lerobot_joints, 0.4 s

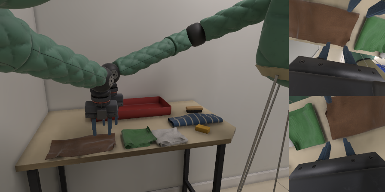R joints 72 -1 -105 80 76 -69 -67, 656 289 67, -4 7 -100, 47 88 4, 40. L joints 55 69 -90 120 56 -64 30, 576 370 76, 12 -3 -99, -47 -88 -3, 42. Torso joints 864. Base. Camera -55 697 417, 73 -62 -28, -65 -76 0
{"right_j1.pos": 71.7, "right_j2.pos": -0.6, "right_j3.pos": -104.5, "right_j4.pos": 79.9, "right_j5.pos": 76.3, "right_j6.pos": -69.5, "right_j7.pos": -67.3, "right_grip.pos": 37, "left_j1.pos": 55.4, "left_j2.pos": 69.1, "left_j3.pos": -89.8, "left_j4.pos": 119.9, "left_j5.pos": 56.0, "left_j6.pos": -63.8, "left_j7.pos": 30.3, "left_grip.pos": 38, "t1.pos": 864.1, "forward.pos": 0.0, "left.pos": 0.0, "turn_left.pos": 0.0}

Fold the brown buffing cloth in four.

{"right_j1.pos": 70.9, "right_j2.pos": -0.7, "right_j3.pos": -105.4, "right_j4.pos": 78.9, "right_j5.pos": 75.9, "right_j6.pos": -67.5, "right_j7.pos": -68.4, "right_grip.pos": 37, "left_j1.pos": 54.8, "left_j2.pos": 65.7, "left_j3.pos": -90.4, "left_j4.pos": 120.1, "left_j5.pos": 54.1, "left_j6.pos": -68.0, "left_j7.pos": 33.8, "left_grip.pos": 39, "t1.pos": 864.2, "forward.pos": 0.0, "left.pos": 0.0, "turn_left.pos": 0.0}
